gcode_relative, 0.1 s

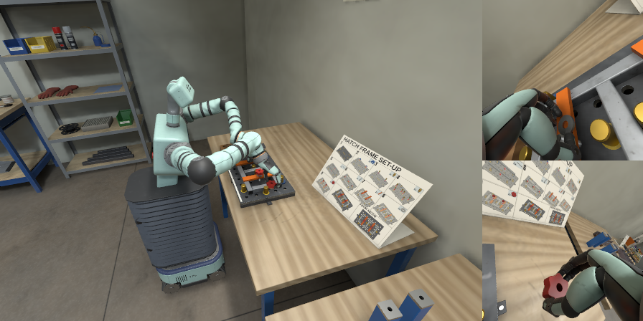R 461 -407 122, -1 0 -100, 57 -82 -1, 35, tips 14 14 104, 18 61 105, 4 61 105. L 482 -77 33, 0 0 -100, -92 -40 0, 19, tips 14 -18 91, 14 -61 91, 5 -36 62. Base. Camera 163 -1150 762, 19 82 -54, 97 -25 -5

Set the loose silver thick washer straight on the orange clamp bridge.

T1 G91 G1 X0.0 Y0.0 Z0.0 A0.0 B0.0 C0.0 S20.1
T2 G91 G1 X0.0 Y0.0 Z0.0 A0.0 B0.0 C0.0 S15.6
T2 M100 (index) -0.2 1.6 -0.1
